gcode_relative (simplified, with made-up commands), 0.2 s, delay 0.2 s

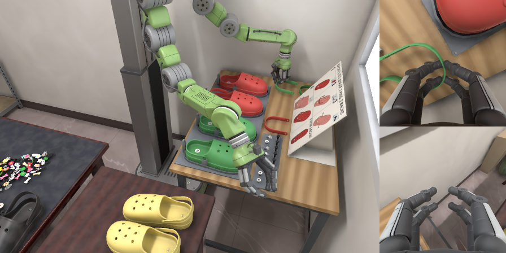R 580 -585 202, 63 -48 -61, -65 -76 -8, 21, tips 18 -19 147, 18 19 147, -18 19 147, -18 -19 147. L 553 314 39, 0 -1 -100, -83 56 -1, 0, tips 19 8 145, 18 -7 146, -18 -7 146, -18 8 146. Base. Camera 557 -1125 898, -27 70 -66, 94 34 -3

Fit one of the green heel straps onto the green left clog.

T1 G91 G1 X0.0 Y0.0 Z0.0 A0.0 B0.0 C0.0 S21.7
T2 G91 G1 X0.1 Y0.3 Z1.5 A0.0 B0.0 C0.0 S0.5
